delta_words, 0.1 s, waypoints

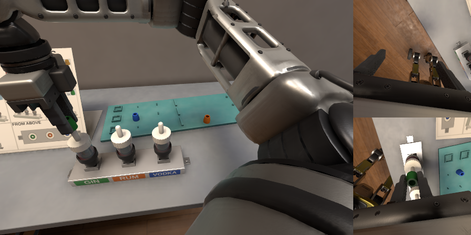R -223 215 234, 1 100 0, -21 0 98, 23. L -473 105 10, 0 100 0, 68 0 74, 110. Base. Head -47 41. Camera 1284, 0 65 76, 100 0 0

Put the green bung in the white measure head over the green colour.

R left 3 down 12 away 3 cw 1 close 3 L down 1 B500500500 E503499
